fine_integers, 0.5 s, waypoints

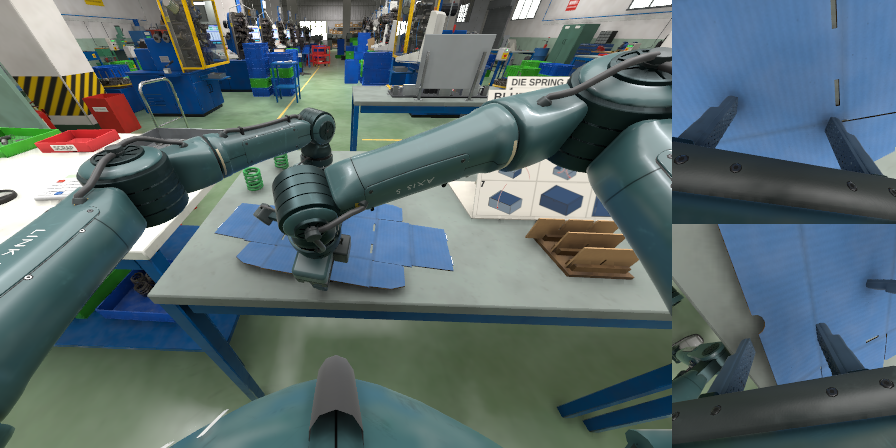R 383 17 34, 37 -7 -93, 90 -20 37, 70. L 569 46 15, -4 3 -100, 60 80 0, 99. Base. Head 0 40. Camera 112 0 362, 76 0 -65, 0 -100 0
38303,1711,3446,22050,17669,3523,6973,56867,4574,1503,-9743,-29421,-244,9925,0,0,0,3,7033

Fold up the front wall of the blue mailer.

41023,1128,5699,21257,17109,4293,7000,56650,4657,-90,-9828,-29173,-513,10000,-21,1,0,12,7030
